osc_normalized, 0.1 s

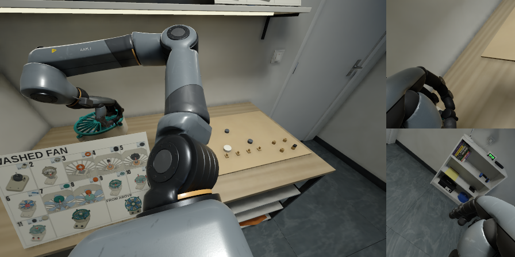R 436 -267 267, -1 0 -100, 100 1 -1, 96, tips 17 -13 122, 29 106 123, 6 107 125, -18 107 121. L -132 560 240, 5 2 -100, -45 -89 -4, 3, tips 17 -31 107, 25 -57 108, 6 -45 64, -13 -42 57. Base. Head 76 40. Camera 71 83 547, 19 75 -64, 97 -24 0

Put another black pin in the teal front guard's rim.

[0.000, 0.000, 0.000, 0.000, 0.000, 0.000, -1.00, 0.000, 0.000, 0.000, 0.000, 0.000, 0.000, 0.000, 0.000, 0.000, 0.000, 0.000, 0.000, -0.174, 0.025, -0.008, -0.003, -0.001, 0.083, 1.00, 0.000, 0.000, 0.000, 0.000, 0.000, 0.000, 0.000, 0.000, 0.000, 0.000, 0.000, 0.000, 0.000, 0.000, 0.000, 0.000, 0.000]
